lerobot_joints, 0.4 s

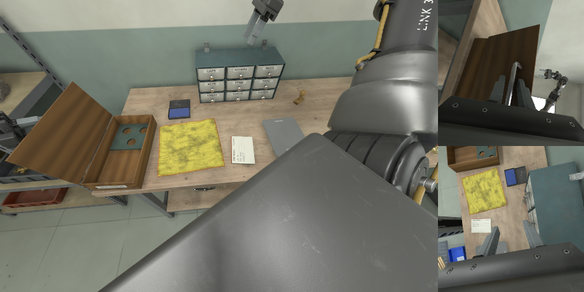R joints 142 52 -136 73 -78 47 -134, 542 -485 1251, 19 37 -91, 89 -46 0, 50. L joints 85 30 -100 40 -22 73 -42, 719 206 1102, 6 -96 -27, -18 -28 94, 26. Torso joints 794. Base. Camera 108 -42 1478, 46 -33 -83, -59 -81 0
{"right_j1.pos": 141.6, "right_j2.pos": 52.3, "right_j3.pos": -135.8, "right_j4.pos": 73.2, "right_j5.pos": -78.1, "right_j6.pos": 46.8, "right_j7.pos": -133.6, "right_grip.pos": 46, "left_j1.pos": 85.0, "left_j2.pos": 29.9, "left_j3.pos": -99.9, "left_j4.pos": 40.2, "left_j5.pos": -22.3, "left_j6.pos": 72.7, "left_j7.pos": -42.1, "left_grip.pos": 24, "t1.pos": 794.4, "forward.pos": 0.0, "left.pos": 0.0, "turn_left.pos": 0.0}

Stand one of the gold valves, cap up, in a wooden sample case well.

{"right_j1.pos": 141.8, "right_j2.pos": 52.5, "right_j3.pos": -135.5, "right_j4.pos": 73.7, "right_j5.pos": -78.0, "right_j6.pos": 46.4, "right_j7.pos": -133.3, "right_grip.pos": 46, "left_j1.pos": 86.3, "left_j2.pos": 31.7, "left_j3.pos": -102.3, "left_j4.pos": 37.2, "left_j5.pos": -21.5, "left_j6.pos": 77.8, "left_j7.pos": -42.1, "left_grip.pos": 27, "t1.pos": 794.4, "forward.pos": 0.1, "left.pos": 0.0, "turn_left.pos": 0.0}
